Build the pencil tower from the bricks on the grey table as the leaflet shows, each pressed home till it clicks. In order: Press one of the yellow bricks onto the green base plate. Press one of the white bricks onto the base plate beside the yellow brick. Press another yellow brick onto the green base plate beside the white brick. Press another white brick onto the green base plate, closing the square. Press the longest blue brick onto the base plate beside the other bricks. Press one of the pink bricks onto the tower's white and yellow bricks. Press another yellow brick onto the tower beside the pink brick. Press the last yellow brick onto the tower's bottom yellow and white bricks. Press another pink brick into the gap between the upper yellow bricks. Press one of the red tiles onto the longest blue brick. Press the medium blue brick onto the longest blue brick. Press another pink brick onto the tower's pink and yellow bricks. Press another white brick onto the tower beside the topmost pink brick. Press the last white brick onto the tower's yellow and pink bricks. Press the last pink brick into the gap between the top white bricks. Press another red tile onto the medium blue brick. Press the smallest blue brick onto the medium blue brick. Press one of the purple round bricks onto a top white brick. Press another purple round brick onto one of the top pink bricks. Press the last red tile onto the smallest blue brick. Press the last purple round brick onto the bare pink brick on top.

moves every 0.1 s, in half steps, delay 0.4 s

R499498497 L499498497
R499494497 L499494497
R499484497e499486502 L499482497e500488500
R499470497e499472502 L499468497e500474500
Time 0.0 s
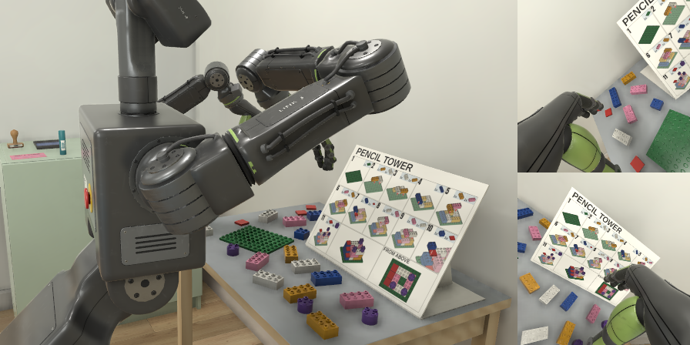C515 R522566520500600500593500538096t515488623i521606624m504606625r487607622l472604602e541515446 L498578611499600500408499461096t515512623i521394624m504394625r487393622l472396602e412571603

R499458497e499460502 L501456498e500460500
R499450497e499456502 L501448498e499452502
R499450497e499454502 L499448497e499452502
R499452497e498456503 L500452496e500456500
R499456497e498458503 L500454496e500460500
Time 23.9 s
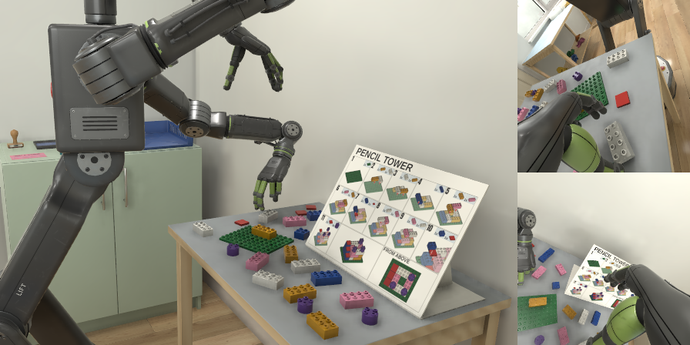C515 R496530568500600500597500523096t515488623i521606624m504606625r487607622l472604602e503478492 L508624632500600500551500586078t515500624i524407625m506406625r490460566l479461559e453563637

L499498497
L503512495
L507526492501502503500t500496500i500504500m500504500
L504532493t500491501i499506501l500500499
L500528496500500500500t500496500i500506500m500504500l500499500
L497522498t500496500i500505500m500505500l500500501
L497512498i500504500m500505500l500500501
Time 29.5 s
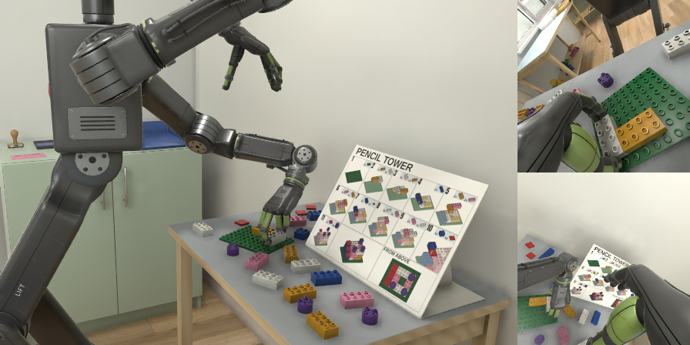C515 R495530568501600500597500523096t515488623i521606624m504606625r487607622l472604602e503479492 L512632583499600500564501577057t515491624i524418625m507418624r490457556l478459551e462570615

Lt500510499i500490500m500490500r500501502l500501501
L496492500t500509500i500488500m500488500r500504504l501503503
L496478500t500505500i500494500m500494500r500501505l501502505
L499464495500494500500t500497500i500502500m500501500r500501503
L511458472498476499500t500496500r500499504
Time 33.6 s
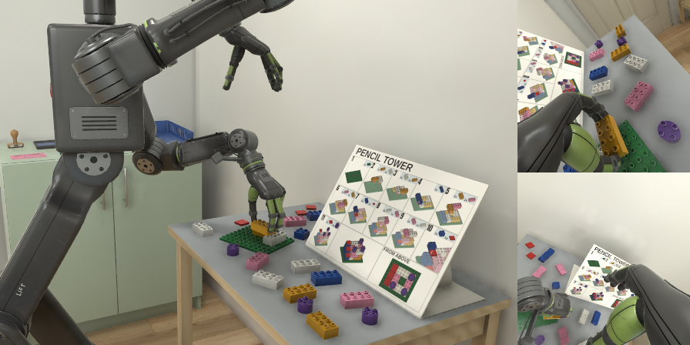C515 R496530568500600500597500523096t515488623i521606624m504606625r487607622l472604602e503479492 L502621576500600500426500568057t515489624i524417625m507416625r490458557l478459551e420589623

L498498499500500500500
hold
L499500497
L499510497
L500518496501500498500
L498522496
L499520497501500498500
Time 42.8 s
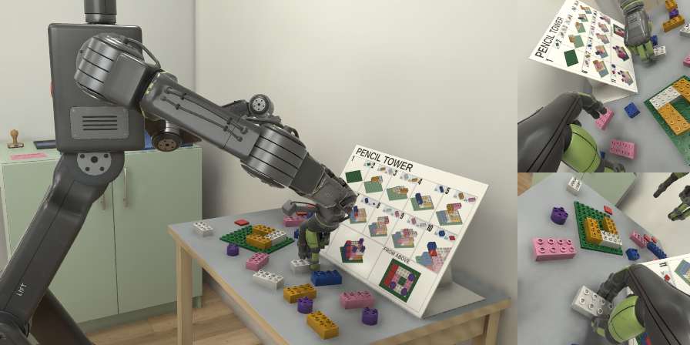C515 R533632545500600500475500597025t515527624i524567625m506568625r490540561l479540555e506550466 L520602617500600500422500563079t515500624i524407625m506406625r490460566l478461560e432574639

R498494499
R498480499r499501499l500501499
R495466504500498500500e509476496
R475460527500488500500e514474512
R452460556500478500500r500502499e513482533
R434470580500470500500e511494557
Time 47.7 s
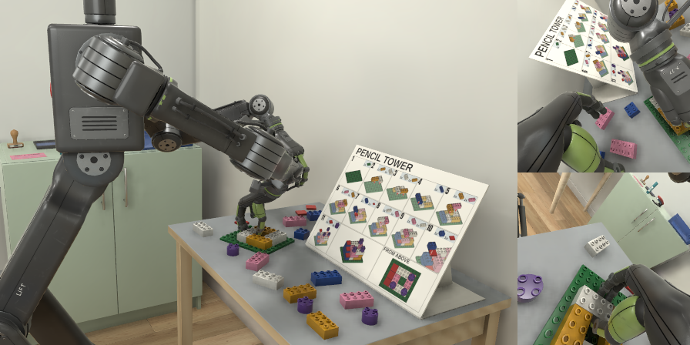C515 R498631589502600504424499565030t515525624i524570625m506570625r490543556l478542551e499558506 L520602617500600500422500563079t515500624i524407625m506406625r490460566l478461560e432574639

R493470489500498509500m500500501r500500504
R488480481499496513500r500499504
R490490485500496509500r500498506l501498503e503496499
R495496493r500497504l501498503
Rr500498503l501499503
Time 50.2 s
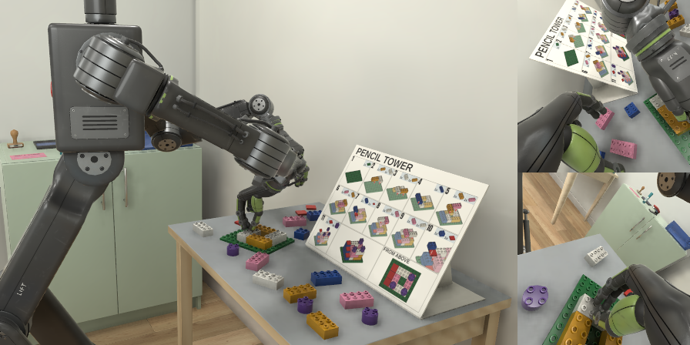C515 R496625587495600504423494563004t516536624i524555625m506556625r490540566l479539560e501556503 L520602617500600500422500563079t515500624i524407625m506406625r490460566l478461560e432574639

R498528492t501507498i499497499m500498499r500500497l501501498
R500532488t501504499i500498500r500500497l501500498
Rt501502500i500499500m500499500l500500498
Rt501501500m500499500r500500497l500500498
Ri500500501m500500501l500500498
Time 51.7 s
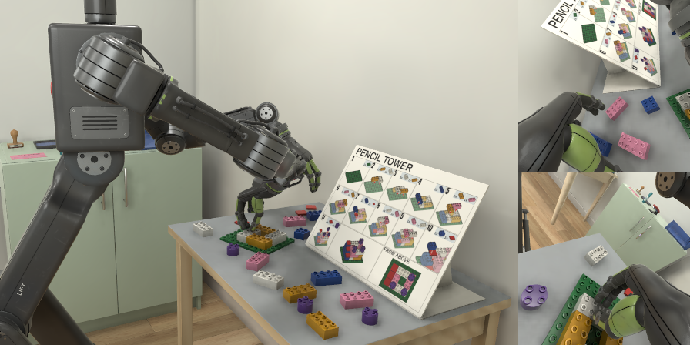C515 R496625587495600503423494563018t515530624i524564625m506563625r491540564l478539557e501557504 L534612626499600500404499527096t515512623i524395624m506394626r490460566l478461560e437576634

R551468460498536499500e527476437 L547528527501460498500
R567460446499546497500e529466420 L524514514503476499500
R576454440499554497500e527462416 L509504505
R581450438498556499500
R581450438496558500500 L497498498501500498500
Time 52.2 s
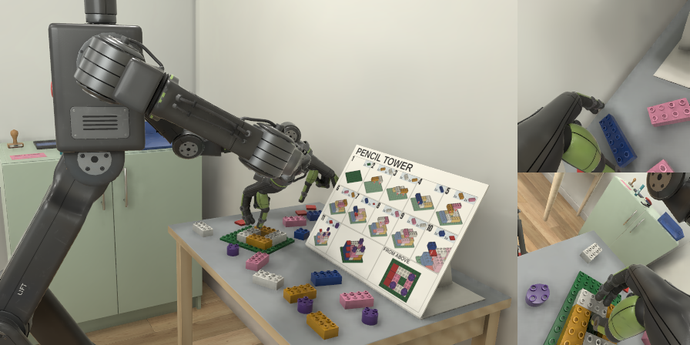C515 R505619580497600503437496578019t515530624i524564625m506563625r491540566l479539559e505553494 L551624636499600499402499479096t515512623i524394624m506394625r490460566l478461560e452575623

R579452442496556500500
R573458445497550498500
R558466455498540499500
R538476469498528499500
R522484482498516499500e503480490
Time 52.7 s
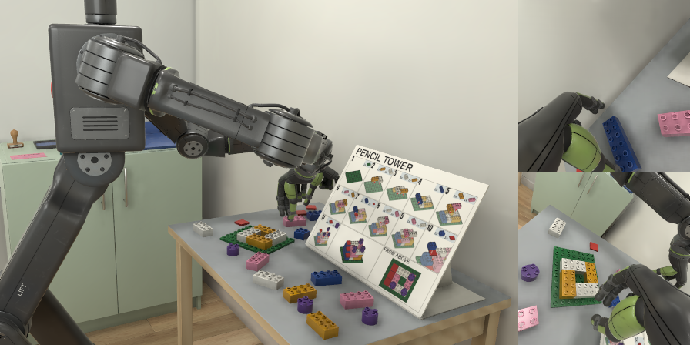C515 R525607566499600501480499598019t515530624i524564625m506563625r491540566l479539559e510542473 L552624636500600500403500476096t515512623i524394624m506394625r490460566l478461560e453575622

hold
R501496498500502500500
hold
hold
L495514501500498500500
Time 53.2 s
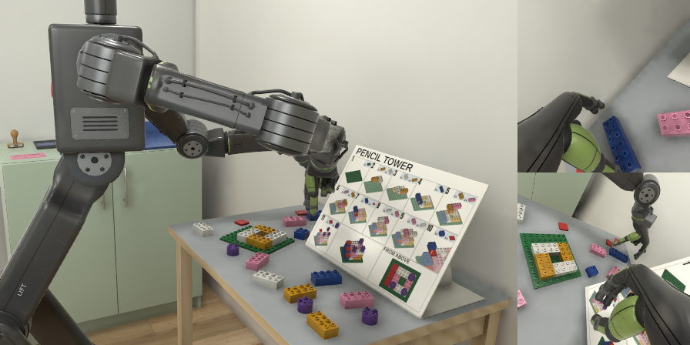C515 R535602558500600500503500600019t515530624i524564625m506563625r491540566l479539559e510536466 L552624636500600500403500477096t515512623i524394624m506394625r490460566l478461560e453575622

L491530504t500499500i500501500
L492536502m500501500
L496530500t500495501i500505501m500505500
L499522497t500491501i500508501
L499512497t500491501i500508501m500505500
Lt500498500i500501500m500505500
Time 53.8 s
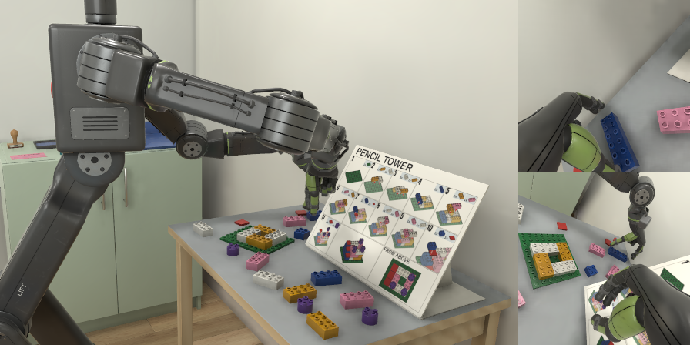C515 R535602558500600500503500600019t515530624i524564625m506563625r491540566l479539559e510536466 L551630637499600500403499476096t515511623i524395624m506394625r490460566l478461560e452576621

Lt500498501m500505500
Lt500484503i500509502m500506501r500500499l501500499
Lt501468501i499517502m500512500r500500497l501500497
L497498498t502456499i499522502m500518500
L497482498r500500497l501500497
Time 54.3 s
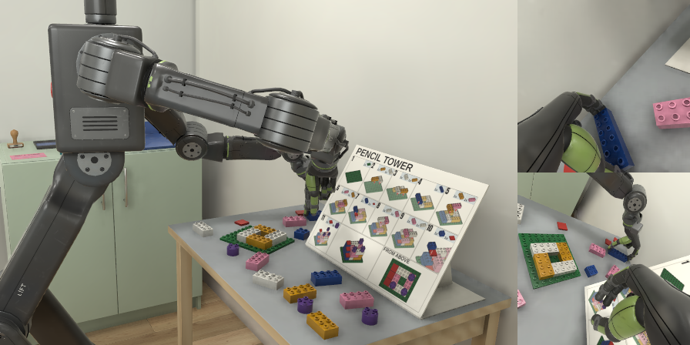C515 R535602558500600500503500600019t515530624i524564625m506563625r491540566l479539559e510536466 L551633637500600500403500476093t515508623i524399625m506400625r490460566l478461560e453576621

L493464496m500519500r500500497
L474446485500492500500r500500497l500500498
L446442465500484500500i498522502r500500497l500500498
L421458445500476500500
L402480433500470500500t503459498r500499497l500499498
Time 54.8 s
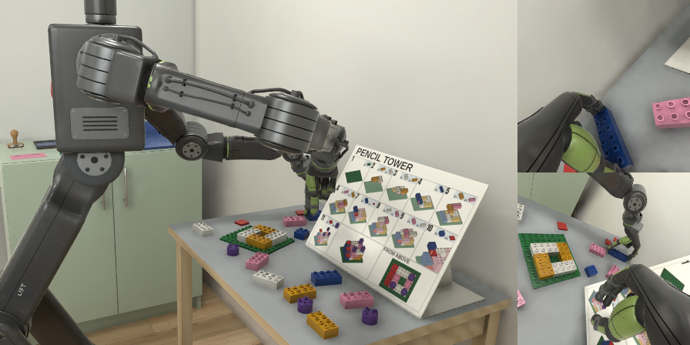C515 R535602558500600500503500600019t515530624i524564625m506563625r491540566l479539559e510536466 L550630637500600500403500476089t515505624i524401625m506400625r490460562l479461556e452576621

L395492426499468502500
L393494425499468502500
L394496423499468502500r499499499l500499498
L393496425499466502500e431528456
L395496426499466502500e435518468
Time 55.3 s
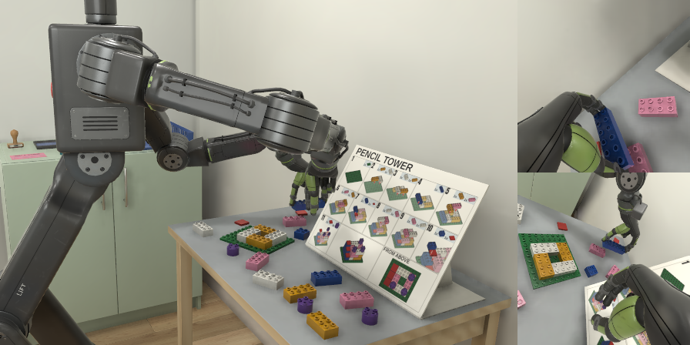C515 R535602558500600500503500600019t515530624i524564625m506563625r491540566l479539559e510536466 L530621622500600500411500455089t515505624i524400625m506400625r491460558l479460553e433588616

L398496428499468502500r500498499e444510484
L414500437500474500500e454506483
L431504451500478500500e462506474
L454514467499486502500
L475522483501492503500
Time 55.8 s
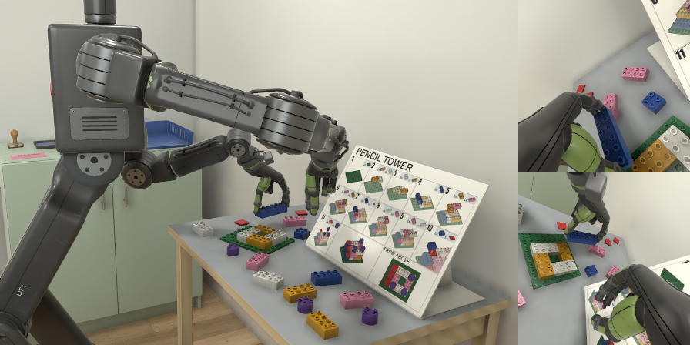C515 R535602558500600500503500600019t515530624i524564625m506563625r491540566l479539559e510536466 L502620603500600500428500430089t515505624i524400625m506400625r490458557l478459551e414595607

L490516494
hold
hold
hold
L497508501499500502500
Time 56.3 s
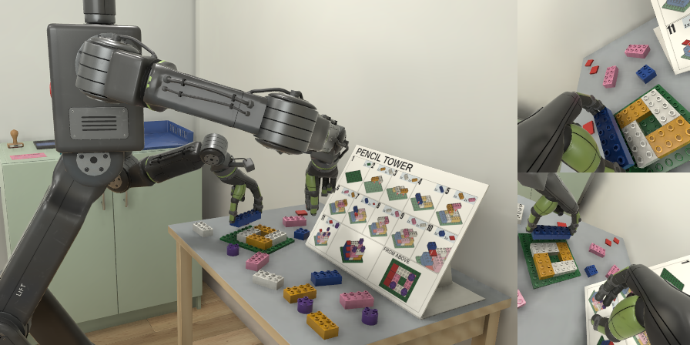C515 R535602558500600500503500600019t515530624i524564625m506563625r491540566l479539559e510536466 L491623595500600501437500422089t515505624i524400625m506400625r490457556l478459551e407596602

L494520503
L495522501
L497520501
L500516500
L501510498
hold
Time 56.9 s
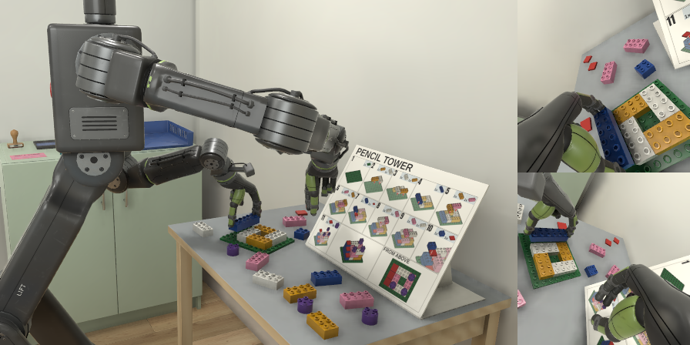C515 R535602558500600500503500600019t515530624i524564625m506563625r491540566l479539559e510536466 L491627596499600500437499422089t515505624i524400625m506400625r490457556l478459551e405596602

L498500499t501460498l500499500
hold
hold
hold
L498502499
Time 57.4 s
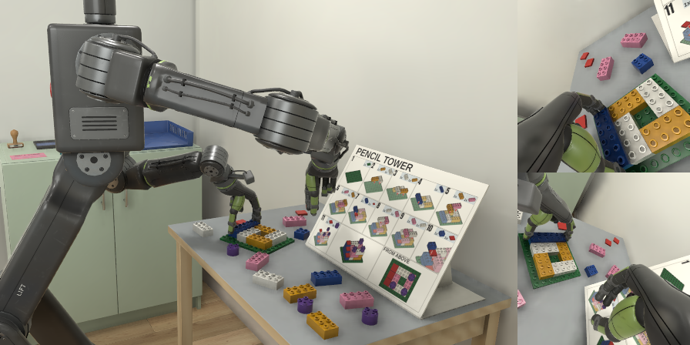C515 R535602558500600500503500600019t515530624i524564625m506563625r491540566l479539559e510536466 L491630595499600500437499422089t515505624i524400625m506400625r490457556l478458551e405596602

L497508501
L496516500502500501500
L493526501501500503500
L491536500500500504500
L488544500499500506500t502458499
L488540500
hold
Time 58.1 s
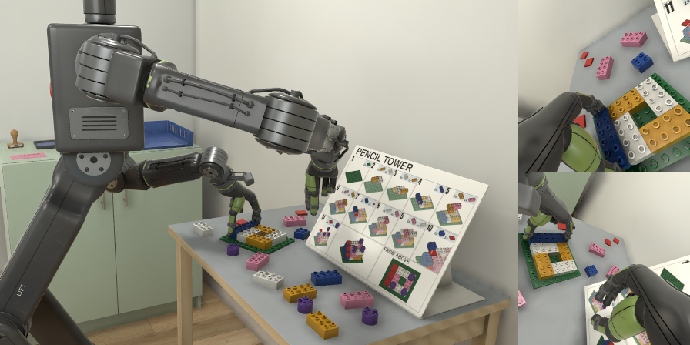C515 R535602558500600500503500600019t515530624i524564625m506563625r491540566l479539559e510536466 L491631595499600501437500422089t515505624i524400625m506400625r490457556l478458551e404596602

hold
R503500490 L493520501500500504500t501479502i500511502m500510501
R509500473 L497504501499500502500t500499500i500499500m500500501
R514498448 L498502499t500502500i500498500m500498500e501500507
R517496427 L498500499t500503500m500496500
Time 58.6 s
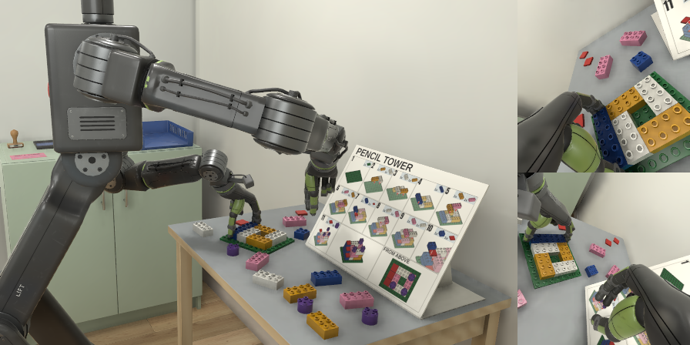C515 R535602558500600500503500600019t515530624i524564625m506563625r491540566l479539559e510536466 L491632595499600501437500422090t515505624i524400625m506400625r490457556l478458551e404596601

R518496416 Lt500505499i500494499m500494500r500501502l500501501
R514498418 L497492498t501505499i500496499r500500504l501503503
R511498437 L496478500t501503500m500498500r500501504l501503505
R507498460 L502464501500504500500t500490502i500509502m500506500r500502508l501502508
R503498483 L527452509500514500500t500485502i500511501m500512500
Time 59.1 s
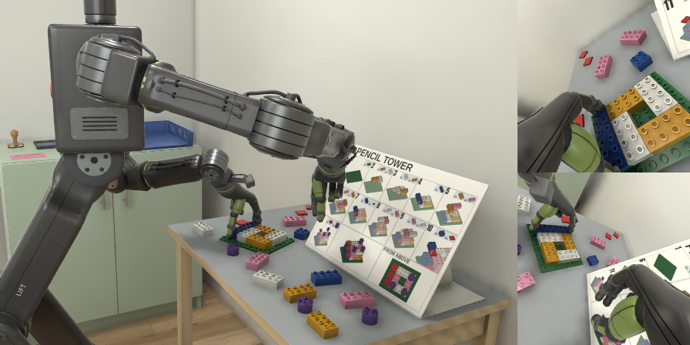C515 R539602541500600500503500600019t515530624i524564625m506563625r491540566l479539559e507536454 L491632595499600501437500422096t514511623i524394624m506394626r490458557l478459551e405596602

L556448516500528500500t500486501i500508499m500511499
R499500502 L587466522500546500500i500504498m500511500
L608492525500558500500t500496500i500507499m500512500
L616504527499562497500i500511500m500512500e575468566
L619506526499564497500t500498498i500512500m500512500
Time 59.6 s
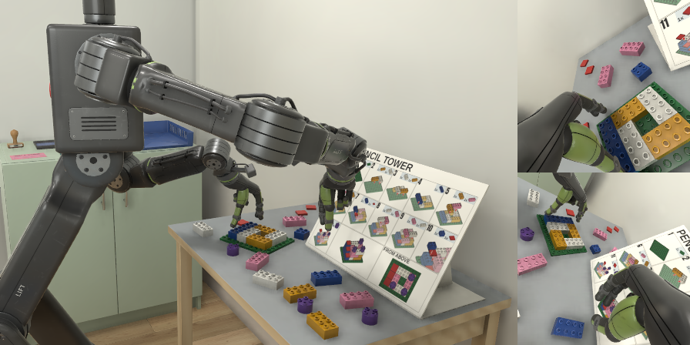C515 R541602533500600500503500600019t515530624i524564625m506563625r491540566l479539559e504536447 L497622597499600501429500429080t515501624i523408627m506404625r490460566l479461560e411595605

L618506528498564499500t500491499i500504500m500505500
L617506525498562499500t500489500i500504500m500504500
L611506524499558497500t500497500i500503500m500503500
L600504523499554497500t501488499i500510499m500509498r500500498l500499498
L573502517498540496500t500497500i500502500m500502500r500501500l500500499
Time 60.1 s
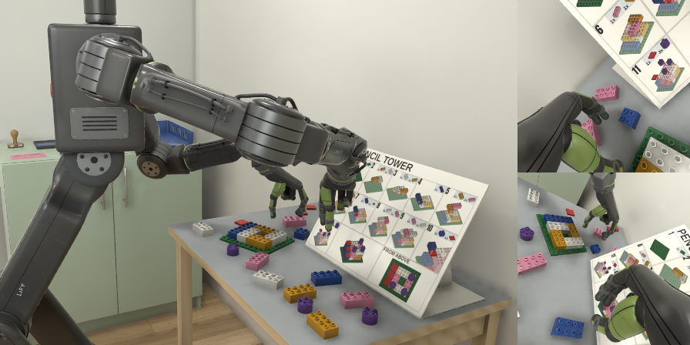C515 R541602533500600500503500600019t515530624i524564625m506563625r491540566l479539559e504536447 L531623604498600501401498484055t515491624i523420626m506421625r490460566l479461560e433587620

L547500511499526497500t501484498i500506499m500505499r500500498l500500498
L520500505499512497500t499502500i500496500m500496501r500500501l500500501
hold
L498500499
L497500501500500500500m500498500
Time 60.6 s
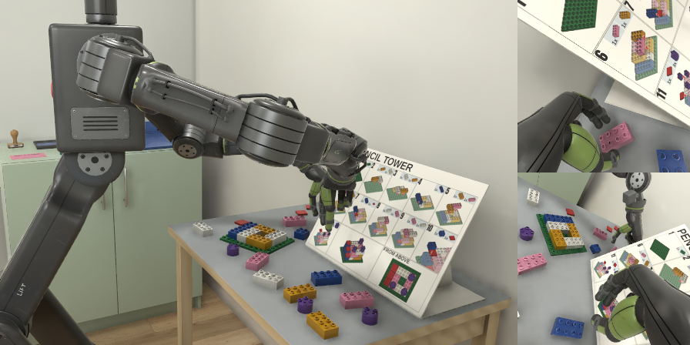C515 R541602533500600500503500600019t515530624i524564625m506563625r491540566l479539559e504536447 L552624609499600500402499521034t516477624i523428625m506428624r490460564l478461558e453574623

hold
hold
hold
hold
L497500501
hold
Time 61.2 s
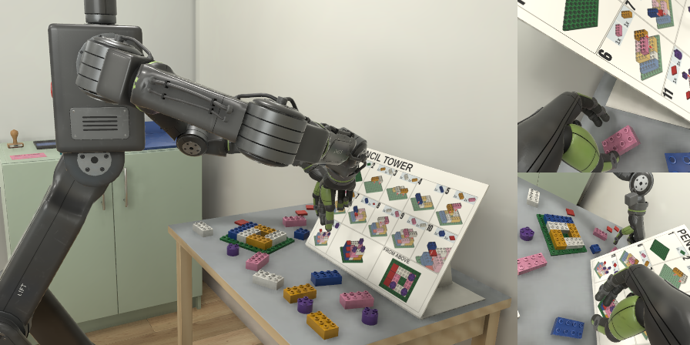C515 R541602533500600500503500600019t515530624i524564625m506563625r491540566l479539559e504536447 L552625609500600500402500521046t515483624i523423625m506423625r490460566l478461560e454573623

R497498501
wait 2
L496512500
L493528501502500501500t500496500i500504500m500504500
L493534501t501491499m500504499r500500499l501500499
R497496501 L497530501t500496500m500504500r500500501l501500500
L497522501t500497500i500504500m500504500
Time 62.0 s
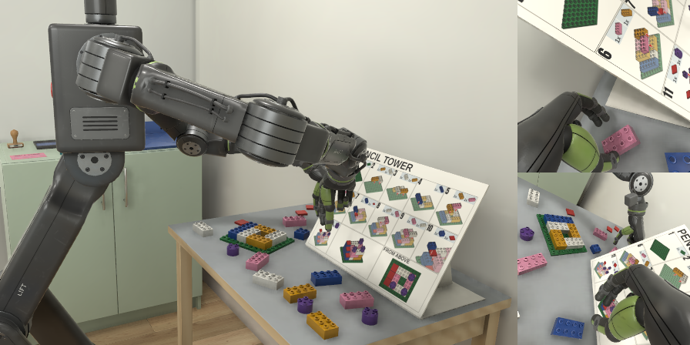C515 R541602533500600500503500600019t515530624i524564625m506563625r491540566l479539559e504536447 L552626609500600500402500521046t515483624i523423625m506423625r490460566l478461560e454574623

L497512501t500498501m500504501r500500501
L498504499i500504500m500504500
L498500499t500497500i500504500m500505500
Lt500496500i500504500m500505500
Lt500499500i500499500m500501500
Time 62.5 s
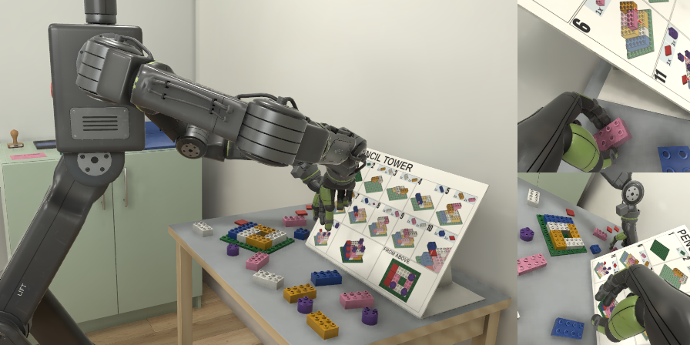C515 R541602533500600500503500600019t515530624i524564625m506563625r491540566l479539559e504536447 L551634609499600501402499521032t515476624i523430625m506430625r490460566l479461560e454575621

Lt501486497i499505499m500505498r500500498l500500499
Lt502473491i499511497m500511495r500500497l500500497
L497488501t503465486i498517495m499516493r500500497
L497470501t503467487r500500497l501500497
R497498501 L487454495500490500500t503467487i498518495m499518493r500500497
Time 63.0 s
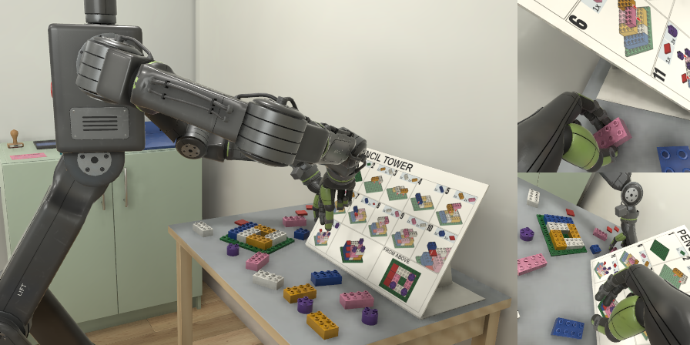C515 R541602533500600500503500600019t515530624i524564625m506563625r491540566l479539559e504536447 L551634609499600501402499521027t515474624i523432625m506432625r490460565l479461559e454575621

L466442483500474500500r500500497l501499498
L442450472500458500500r500500497l500500498
L424472464500444500500
L413490459499434502500i498517494r500499497l500500498
L412496457499432502500
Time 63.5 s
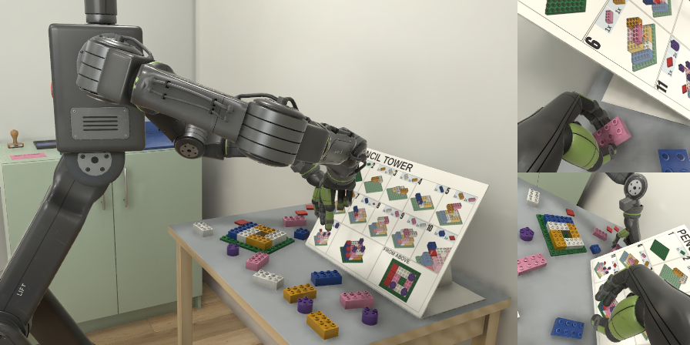C515 R541602533500600500503500600019t515530624i524564625m506563625r491540566l479539559e504536447 L548625607499600501401499513025t515473624i523432625m506433625r490460561l479460555e450576623

L415496456500432500500
L415496456502432501500r499499499l500499499e467530444
L422496460501438503500e480518459
L435500468499448502500e485514462
L453510478499462502500r500499499l500499499
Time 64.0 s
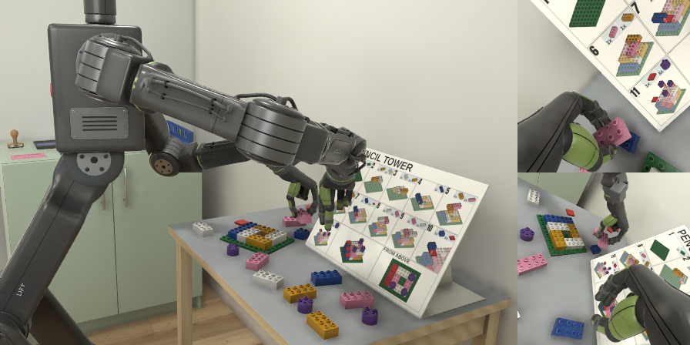C515 R540602533500600500503500600019t515530624i524564625m506563625r491540566l479539559e504536447 L527621597500600500410500457025t515473624i524433625m506433625r491459558l479460552e435589612

L473522487501478503500
L488520493501488503500
L494510499
hold
hold
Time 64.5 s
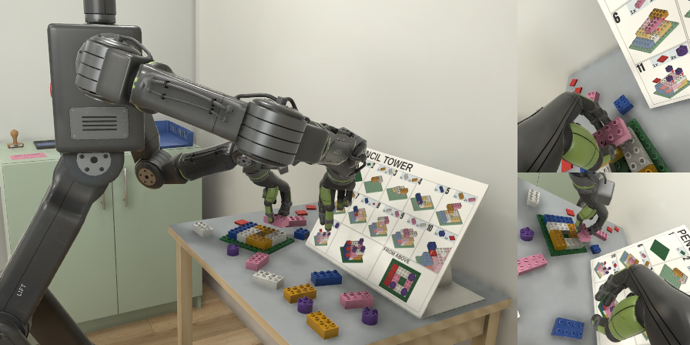C515 R540602533500600500503500600019t515530624i524564625m506563625r491540566l479539559e504536448 L512623589499600500435500424025t515473624i524433625m506433625r490458556l478459551e429593603

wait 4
L499496502
hold
L499498502
hold
hold
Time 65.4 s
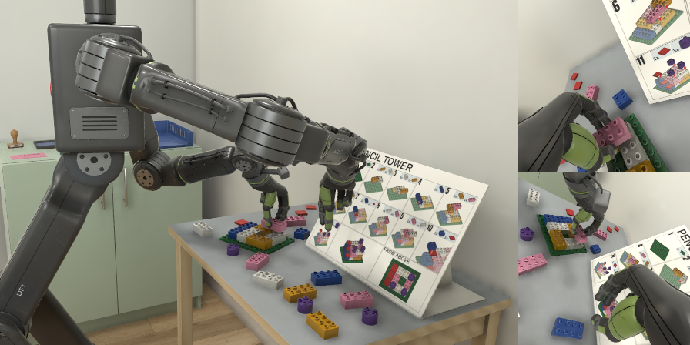C515 R541602533500600500503500600019t515530624i524564625m506563625r491540566l479539559e504536448 L512624589498600500437499423025t515473624i524433625m506433625r490458556l478458551e429593602

L497504501499500497500
L497508501499502495500
L497506501499502497500
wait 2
L497502501
L497508501
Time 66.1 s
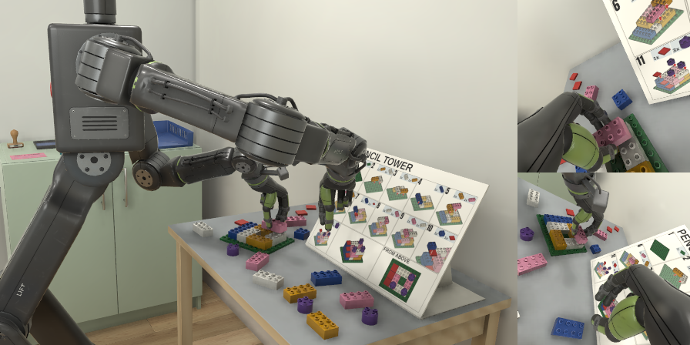C515 R541602533500600500503500600019t515530624i524564625m506563625r491540566l479539559e504536447 L512625589500600500436500423025t515473624i524433625m506433625r490458556l478458551e428593602

L495516501
L495522501501500503500
L492530502
L490536501
L490534501
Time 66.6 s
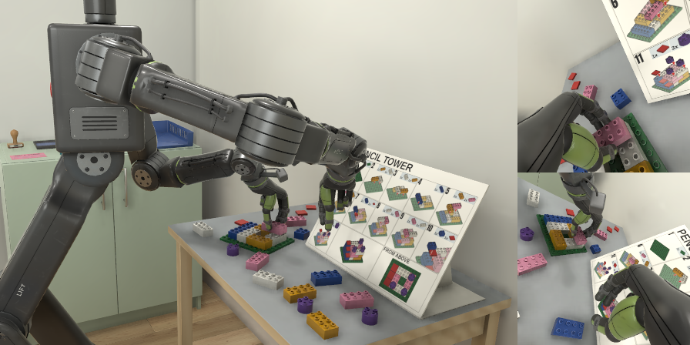C515 R540602533500600500503500600019t515530624i524564625m506563625r491540566l479539559e504536448 L512626589500600500436500423025t515473624i524433625m506433625r490458556l478458551e427594602

hold
hold
R496506495500510500500 L495516501t502482495i499508498m500508497
R489512487500522500500e491490476 L497504501501498503500t500499500i500501500m500501500
R479524472499536502500 L497500501t500502500i500498500m500498500
R470530460499550502500t500494500i500506500m500507500 L497500501500500500500t500503500i500496500m500496500
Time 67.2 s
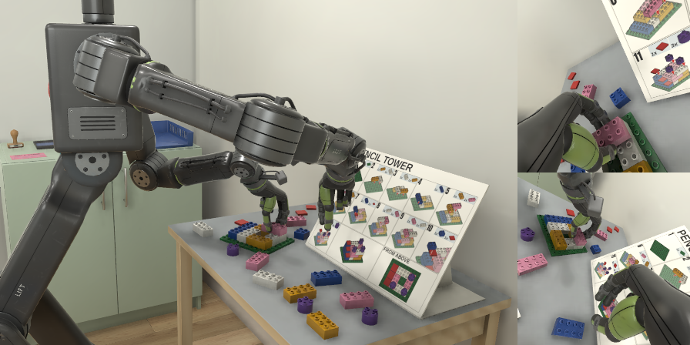C515 R540602533500600500503500600019t515530624i524564625m506563625r491540566l479539559e504536448 L512628589501600500436501423025t515473624i523433625m506433625r490458556l478458551e427594602

R461534455500558500500t500482500i500518500m500519500e459520447 L498498499t500510499i500489500m500490500r500501502l500501501
R459536456500562500500t500472500i500528500m500525501e451540449 L497494501t500510500r500503503l501503503
R461540452500566500500m500522500 L497478501t500506500i500495500r500501506l501502505
R465540452500568500500 L499462506500502500500t500501500m500499500r500500504
R468538454500564500500 L500452537500514500500t500499500r500501503l500500502e504488541
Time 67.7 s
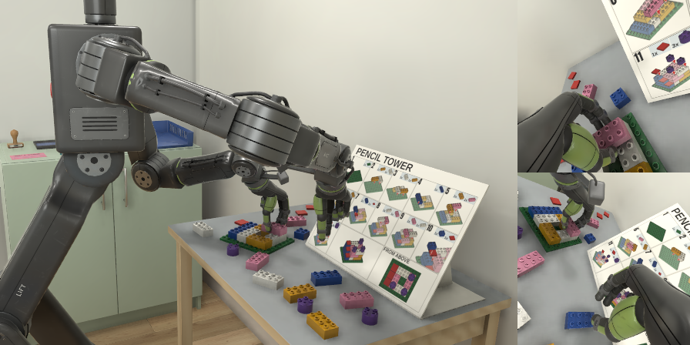C515 R535609525499600500539501592033t515523624i524571626m506571625r491540566l479539559e498536437 L512628589499600500436500423036t515479624i524428625m506428625r490458557l478459551e428594602

R470534460500558500500i500501500 L501446572500530500500r500500502l500500502e494482579
R476526470498546499500 L502448602500542500500t500499500r500500502e480474604
R483518481498530499500 L503454617500546500500r500500502e471464612
R492508491498516499500 L504456622500548500500r500500502l500500502
L503458619500550500500r500500502
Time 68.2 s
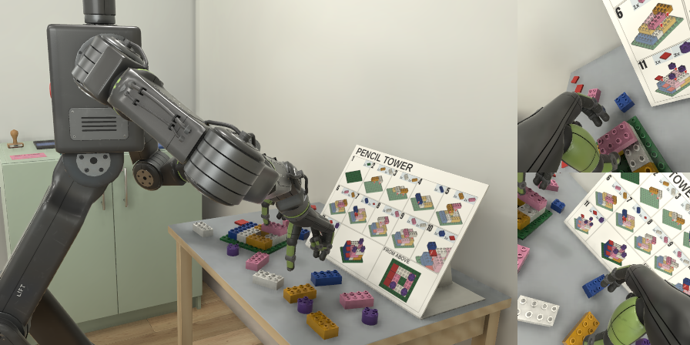C515 R526620512499600501583500555077t515501624i524593625m506593625r491540566l479539559e485548429 L512618596499600501428500430047t515485624i524422625m506423625r490460563l478461556e428592610

R497498501500500500500 L502460614498548499500
L502462605498544499500
L501468579498534499500
L501478551501522498500
L500490525501510498500
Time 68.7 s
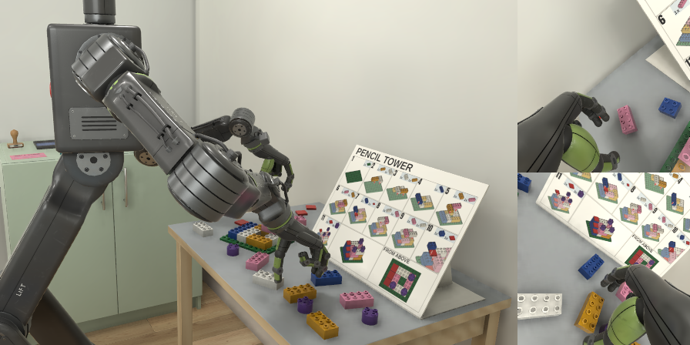C515 R524623509500600500591500542078t515500624i524593625m506593625r491540566l479539559e482550428 L514607628499600501405499468046t515484624i524422625m506423625r490460566l478461559e420579639

L499496506500504500500
hold
hold
hold
hold
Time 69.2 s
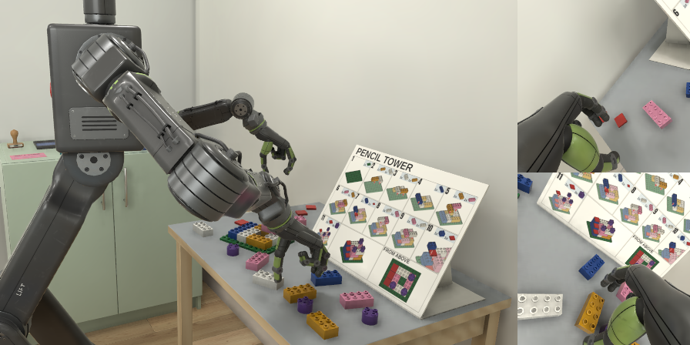C515 R524623510500600500591500542078t515500624i524593625m506593625r491540566l479539559e482550428 L514602641500600500401500486046t515484624i524422625m506423625r490460566l478461559e417571647

hold
L498500496
hold
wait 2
R503514499
R507530499501502498500t500504500i500496500m500496500
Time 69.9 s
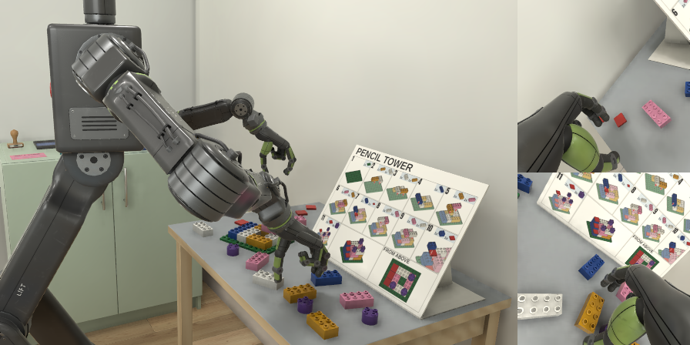C515 R524623509500600500591500542078t515500624i524593625m506593625r491540566l479539559e482550428 L514603640500600500401500486046t515484624i524422625m506423625r490460566l478461559e417571647

R504536500t500510501
R500532500t500505500i500496500m500496500
R498522499498500499500t500504500i500495500m500495500
R497514498t500502500i500495500m500495500
Rt500503500i500495500m500495500
Rt500503500i500495500m500495500
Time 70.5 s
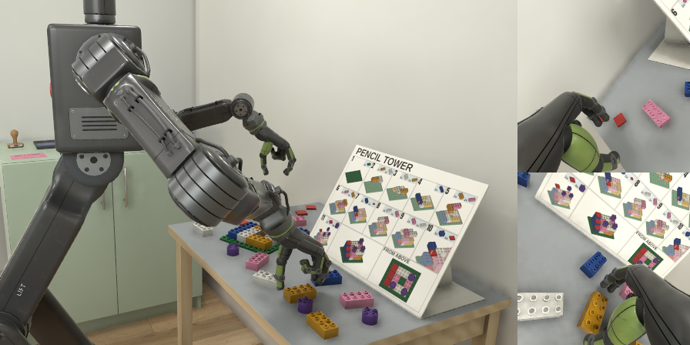C515 R525629510500600500591500542068t515506625i524590625m506590625r491540566l479539559e482554430 L514603640500600500401500486046t515484624i524422625m506423625r490460566l478461559e417571647

Rt500504500i500498500m500498500
Rt501519498i499492499m500492498r499501498l500500498
Rt502533495i499486499m500486497r500500497
Rt503536492i499483498m500484496r500500497l501500497
R501498498t503537492i499480498m500481496r500500497
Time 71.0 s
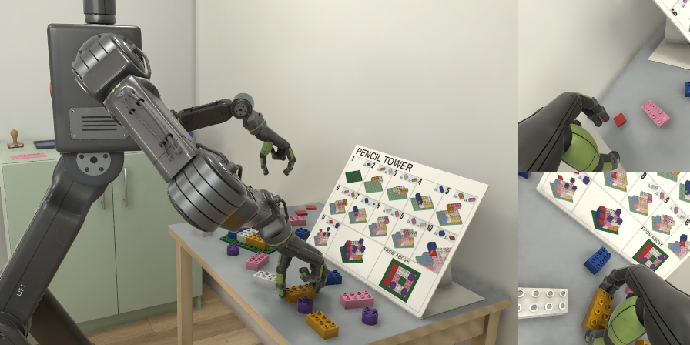C515 R525632510501600499591500542059t515509625i524584625m506584625r490540565l479539559e482555431 L514603640500600500401500486046t515484624i524422625m506423625r490460566l478461559e417571647

Rt503537491r500500497l501501497
Ri498480497r500500497
Rr500500497l500500498
Rr500501497l500500498
hold
R498490499
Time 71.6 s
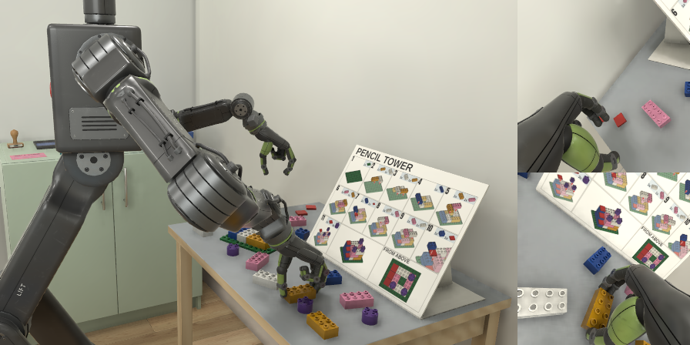C515 R525631509501600499591500542057t515511625i524583625m507583625r490540560l479540554e482555431 L514603640500600500401500486046t515484624i524422625m506423625r490460566l478461559e417571647

R498472499r499501499l500501499
R493460521500496500500
R482458556500490500500e526500527
R472464590500486500500r500501499l500501499e537516551
R465474609500484500500e541528569
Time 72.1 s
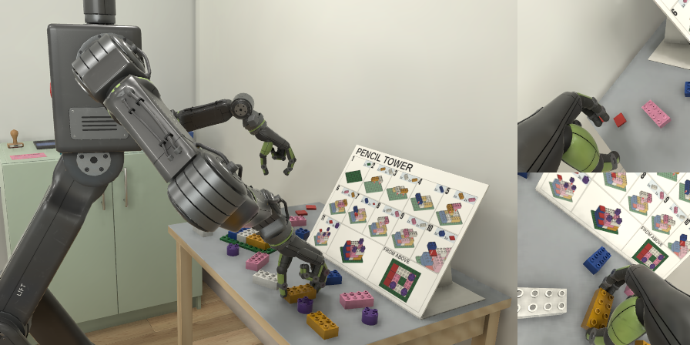C515 R525630509500600499591500542057t515511625i524583625m507583625r491541558l479540552e482554430 L514603640500600500401500486046t515484624i524422625m506423625r490460566l478461559e417571647

R460480618500482500500e540536583
R462482619500482500500e537534593
R461484616502482501500e532528597
R461482616502480501500e528522601
R461482616500480500500e523518605
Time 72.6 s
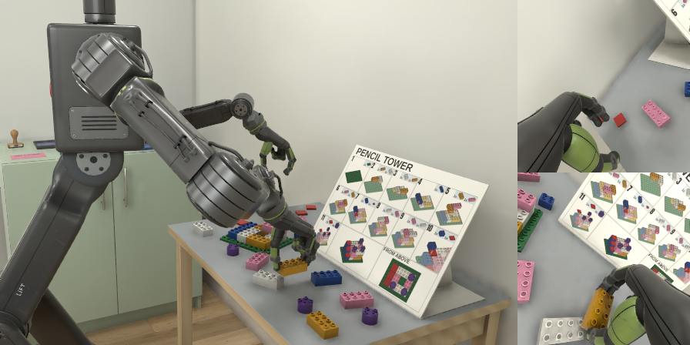C515 R518621533501600500585500553057t515511625i524583625m507583625r490542556l478542551e491559444 L514603640500600500401500486046t515484624i524422625m506423625r490460566l478461559e417571647

R463482617501482498500e518512609
R463482617501482498500e511508610
R462482614502482501500e505502609
R467484603502484501500e499498598
R470490584502486501500e495496582
